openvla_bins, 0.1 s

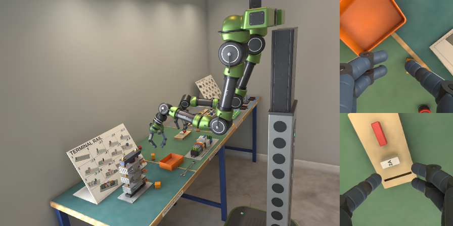R 87 115 1902, 10 95 30, 70 15 -70, 40, tips 0 -29 146, 12 28 147, -12 28 147. L -70 200 1548, 9 95 31, -98 14 -14, 23, tips 0 20 145, 12 -20 147, -12 -20 147. Base. Camera 779, -10 -95 -31

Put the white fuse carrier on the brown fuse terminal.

127 136 134 128 130 129 83 128 128 128 128 128 128 128 128 128 128 128 128 128 128 128 47 128 128 128 128 128 128 128 128 128 128 128 128
